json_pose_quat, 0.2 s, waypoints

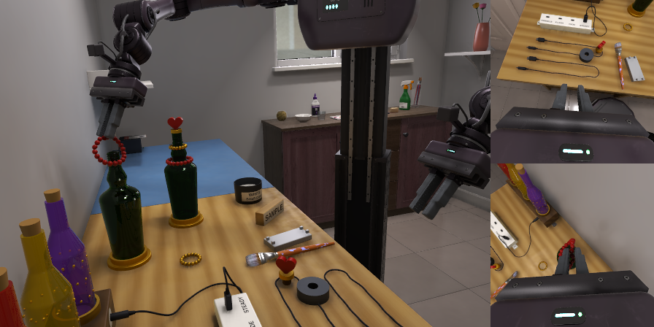R 564 -412 302, 54 0 -84, 10 -99 7, 11. L 429 201 164, 46 -44 -77, -70 -72 0, 20. Base. Camera 1090 211 429, -84 -46 -27, -47 88 -6
{"right": {"position": [0.564, -0.412, 0.302], "rotation": [0.017, 0.958, 0.057, 0.279], "gripper": 0.011}, "left": {"position": [0.429, 0.201, 0.164], "rotation": [0.127, 0.871, -0.354, 0.315], "gripper": 0.020}, "base": [0.000, 0.000, 0.000]}

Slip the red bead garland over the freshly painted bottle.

{"right": {"position": [0.565, -0.421, 0.296], "rotation": [-0.044, 0.961, 0.012, 0.275], "gripper": 0.010}, "left": {"rotation": [0.126, 0.871, -0.354, 0.315]}}
